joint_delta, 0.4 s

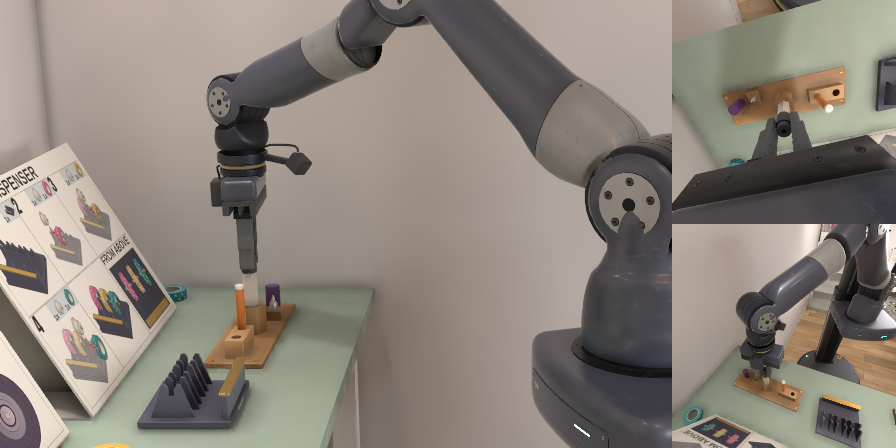R joints 52 58 53 0 69 144, 427 -469 116, 0 0 -100, 27 96 0, 20. Torso joints 535. Camera 614 1040 523, -20 -95 -23, -98 21 -4

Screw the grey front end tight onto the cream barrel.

R500499502499497745480
